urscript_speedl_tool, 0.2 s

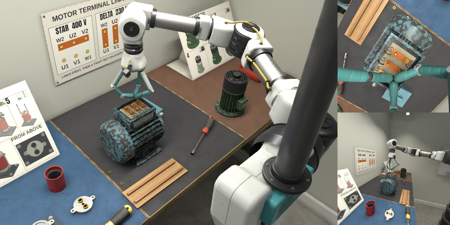R -83 723 906, 1 100 -1, -76 1 65, 4, tips 0 -9 166, 7 4 167, -7 4 166. Base. Camera 947, 3 65 76, 100 -5 0

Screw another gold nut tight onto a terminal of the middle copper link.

speedl(in_tool([0.012, 0.022, 0.056, 0.00, 0.00, -0.01]), a=5)
rq_move(255)
set_thumb([0.000, 0.000, 0.000])
set_index([0.000, 0.000, 0.000])
set_middle([0.000, 0.000, 0.000])
set_base([0.000, 0.000, 0.00])
